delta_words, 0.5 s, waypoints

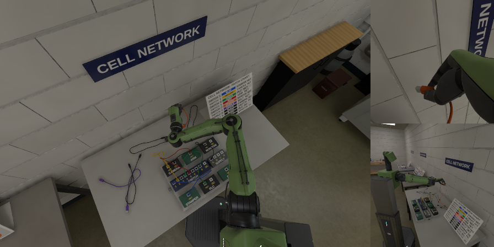R -13 885 514, 41 51 76, -48 -59 65, 1, tips 16 35 125, 16 57 126, 7 45 62, -11 43 56. Base. Camera 2116, 2 91 42, 100 -2 0

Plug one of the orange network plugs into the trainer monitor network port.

R right 57 down 78 near 33 tipnear 6 tipright 20 close 1t501518494i503482493m500499500r500499500 B500500500
